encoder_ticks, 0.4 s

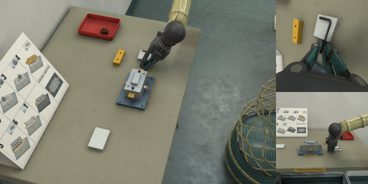R joints 113 30 64 108 74 74 -169, 801 -72 26, 47 -17 -86, -81 31 -50, 14. Torso joints 504. Camera 931 1039 1132, -6 -65 -76, -100 8 0
3334,2388,2777,3272,2891,2894,123,14,504

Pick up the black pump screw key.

3335,2387,2777,3271,2892,2894,122,0,504
